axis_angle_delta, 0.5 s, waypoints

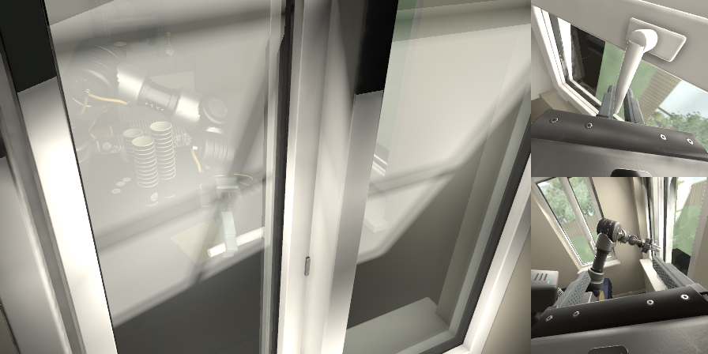R 315 -18 1634, 3 99 -10, 100 -3 -3, 110. L 589 498 1386, 84 -18 -51, 53 7 85, 16. Camera 1218 251 1950, -76 38 -52, 44 90 2

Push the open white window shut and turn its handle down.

right position: 0.0 0.0 0.0; rotation: -0.43 0.10 0.90 0.1
left position: 3.2 0.7 -0.1; rotation: 0.02 -0.05 -1.00 5.5; gripper: 0.0
